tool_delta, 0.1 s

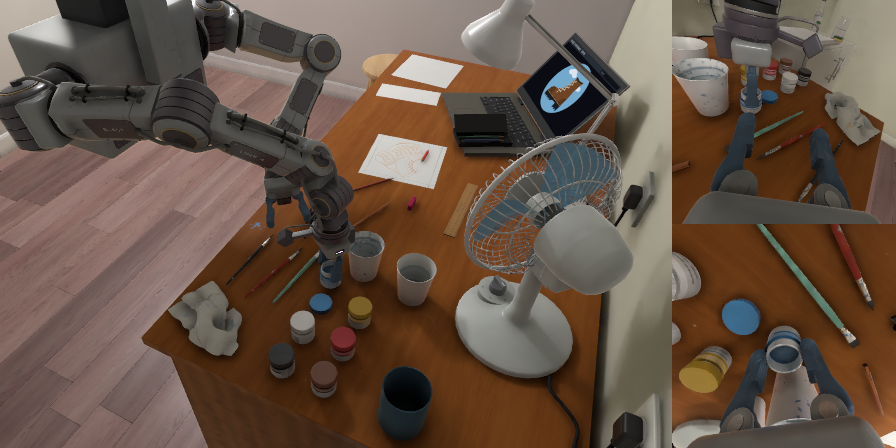R -2 699 628, 0 100 0, -46 0 89, 35. L -89 659 727, 22 28 -93, -97 5 -22, 60. Base. Camera 749, 1 68 73, 100 -1 0

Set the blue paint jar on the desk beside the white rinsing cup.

R500500506501500500519 L499502492487484503500 B500500500
